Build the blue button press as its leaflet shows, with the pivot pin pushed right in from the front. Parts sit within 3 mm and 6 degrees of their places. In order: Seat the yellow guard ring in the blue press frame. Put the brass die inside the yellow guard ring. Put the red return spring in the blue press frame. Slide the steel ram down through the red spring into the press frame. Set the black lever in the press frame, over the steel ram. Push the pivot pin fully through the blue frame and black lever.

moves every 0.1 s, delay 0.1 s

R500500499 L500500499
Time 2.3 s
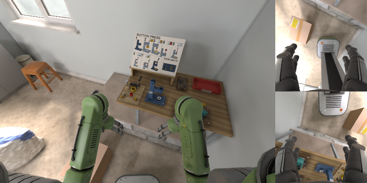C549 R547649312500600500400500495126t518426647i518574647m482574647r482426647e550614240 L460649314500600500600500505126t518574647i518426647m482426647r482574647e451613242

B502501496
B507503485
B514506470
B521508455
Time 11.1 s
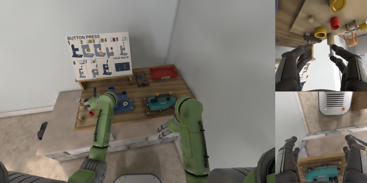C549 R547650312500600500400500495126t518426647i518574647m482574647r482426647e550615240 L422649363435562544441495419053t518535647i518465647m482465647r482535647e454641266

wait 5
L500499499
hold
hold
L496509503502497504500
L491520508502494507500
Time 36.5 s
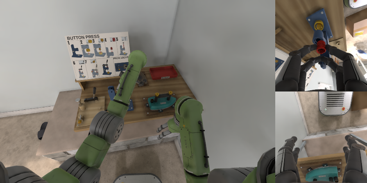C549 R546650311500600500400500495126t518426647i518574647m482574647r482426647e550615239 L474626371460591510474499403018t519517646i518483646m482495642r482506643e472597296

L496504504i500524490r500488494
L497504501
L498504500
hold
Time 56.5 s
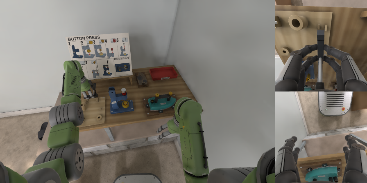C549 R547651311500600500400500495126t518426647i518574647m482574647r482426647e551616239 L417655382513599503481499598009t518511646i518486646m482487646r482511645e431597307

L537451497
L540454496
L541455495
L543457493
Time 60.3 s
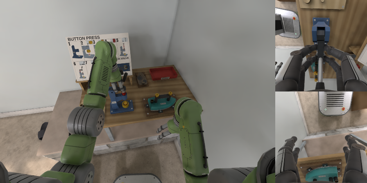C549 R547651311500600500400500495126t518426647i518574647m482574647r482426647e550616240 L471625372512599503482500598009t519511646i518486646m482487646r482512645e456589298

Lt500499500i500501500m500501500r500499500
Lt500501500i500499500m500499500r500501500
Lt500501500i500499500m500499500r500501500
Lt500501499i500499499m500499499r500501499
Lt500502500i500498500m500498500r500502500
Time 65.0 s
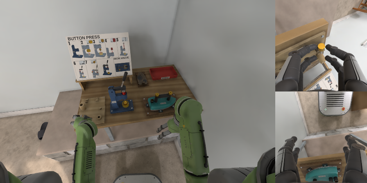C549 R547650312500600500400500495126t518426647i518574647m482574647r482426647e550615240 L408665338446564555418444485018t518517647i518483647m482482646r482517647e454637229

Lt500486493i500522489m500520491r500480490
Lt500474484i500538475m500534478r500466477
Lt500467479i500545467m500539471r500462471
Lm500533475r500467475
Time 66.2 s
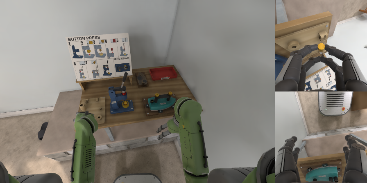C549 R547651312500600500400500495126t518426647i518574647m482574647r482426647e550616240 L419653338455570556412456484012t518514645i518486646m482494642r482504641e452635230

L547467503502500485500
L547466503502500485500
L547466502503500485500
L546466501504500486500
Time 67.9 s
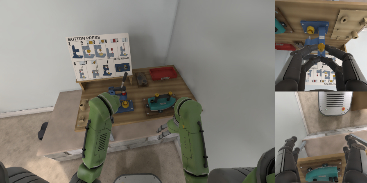C549 R547651312500600500400500495126t518426647i518574647m482574647r482426647e550616240 L464623345488576564402500481012t518514645i518486646m482494642r482504641e454628251

L495501522502503500500e503505517
L497500516e501500511
L498499511e501499509
L498499508e501499508
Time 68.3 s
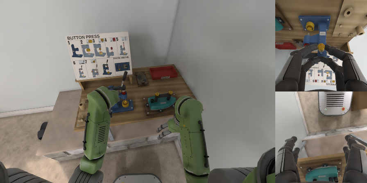C549 R547649312500600500400500495126t518426647i518574647m482574647r482426647e550615240 L462622353490575566401501484012t518514645i518486646m482494642r482504641e455628257

L498499505e501500505
L499499504e500500503
Le500500502
hold
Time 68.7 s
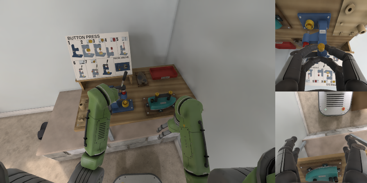C549 R547649312500600500400500495126t518426647i518574647m482574647r482426647e550615241 L462622356490575566401501484012t519514645i518486646m482494642r482504641e455627260

hold
hold
L498500507
L497500514
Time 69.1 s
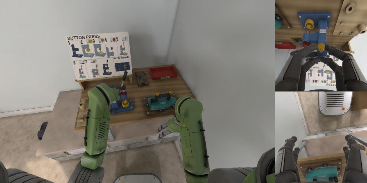C549 R547649312500600500400500495126t518426647i518574647m482574647r482426647e550615240 L462622356490575566401501484012t519514645i518486646m482494642r482504641e455627260

L497500519
L496500520
L496499517
L498499513
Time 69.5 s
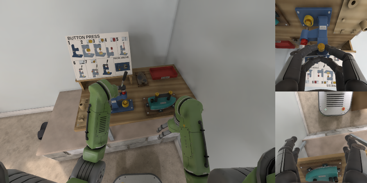C549 R547649312500600500400500495126t518426647i518574647m482574647r482426647e550615241 L461622362490575566401501484012t519514645i518486646m482494642r482504641e455627266

L499500508
L499500505
L498500505
hold
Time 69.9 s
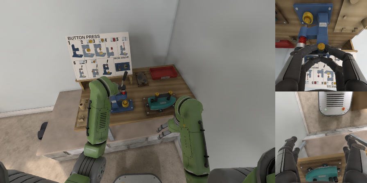C549 R547649312500600500400500495126t518426647i518574647m482574647r482426647e550615241 L460622366490575566401501484012t519514645i518486645m482494642r482504641e456626269

hold
L499500502
L499500501t499475487i501537478m500527483r500474483
L499500501t500491496i500514494m500510495r500490495
Lt500501500i500500501m500500501r500500501
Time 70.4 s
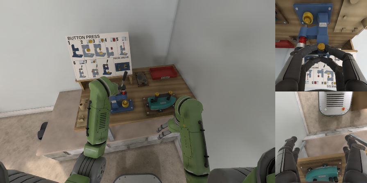C549 R547649312500600500400500495126t518426647i518574647m482574647r482426647e550615241 L460622365490575566401501484012t519514645i518486645m482494642r482504641e455626268

Lt500501500i500499500m500499500r500501500
Lt500501500i500499500m500499500r500501500
Lt500502500i500499499m500499499r500501499
L500500500t500506500i500495499m500493500r500508500
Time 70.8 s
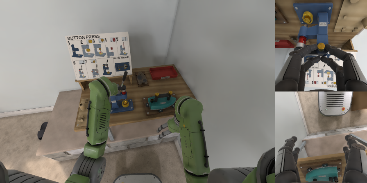C549 R547649312500600500400500495126t518426647i518574647m482574647r482426647e550615240 L460622365490575566401501484017t519516645i518483646m482492643r482506643e455626268

Lt499510501i500493500m500489502r500513502
Lt499511502m500488504r500514504
Lt499510502m500491503r500511503
Lt500503501i500499501m500494502
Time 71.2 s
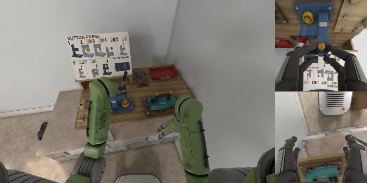C549 R547649312500600500400500495126t518426647i518574647m482574647r482426647e550615240 L460622365490575566401501484027t519521645i518478646m482485644r482514643e456626268

Lt500497500r500504501
hold
Lm500498501
hold
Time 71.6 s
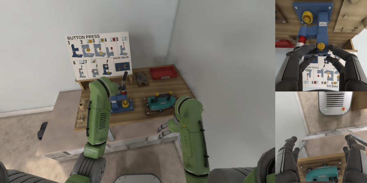C549 R547649312500600500400500495126t518426647i518574647m482574647r482426647e550615240 L460622365490574566401501484033t519525647i518476647m482478646r482523646e456626267

L500498498t500502500i500497500m500494500r500503500
L501491492t500508500i500491500m500488500r500509500
L502483484500500501500t500508500r500509500
L505479471t500506500m500494500
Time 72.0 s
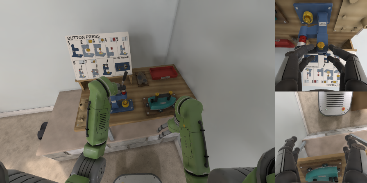C549 R547649312500600500400500495126t518426647i518574647m482574647r482426647e550615240 L460620363490574566401501484042t519529647i518471647m482470647r482528646e456626267

L507479461
L507480457
L507481459
L506485467
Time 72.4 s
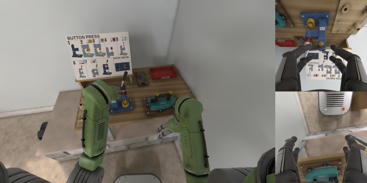C549 R547649312500600500400500495126t518426647i518574647m482574647r482426647e550614240 L463611349489574566401500484049t519533647i518467647m482467647r482533646e456624260

L504490476
L502494484e497494489
L501496490e497496492
L501497494e498497496
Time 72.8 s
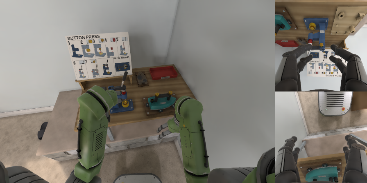C549 R547650312500600500400500495126t518426647i518574647m482574647r482426647e550615240 L465608339489574566401500484050t519533647i518467647m482467647r482533646e455622253

L501498496e499499498
Le499500499
L500500499
hold
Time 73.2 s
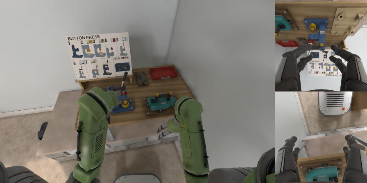C549 R547650312500600500400500495126t518426647i518574647m482574647r482426647e550615240 L465607338489574566401500484050t519533647i518467647m482467647r482533646e454621252

hold
hold
hold
hold
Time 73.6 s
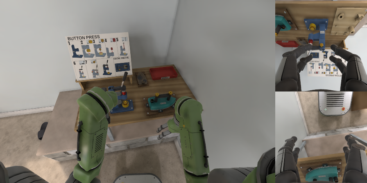C549 R547650312500600500400500495126t518426647i518574647m482574647r482426647e550615240 L465607338489574566401500484050t519533647i518467647m482467647r482533646e454621252

hold
hold
hold
hold
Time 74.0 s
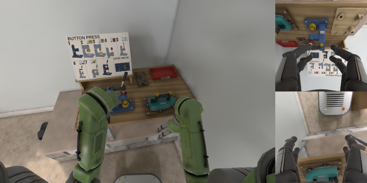C549 R547650312500600500400500495126t518426647i518574647m482574647r482426647e550615240 L465607338489574566401500484050t519533647i518467647m482467647r482533646e454621252

done
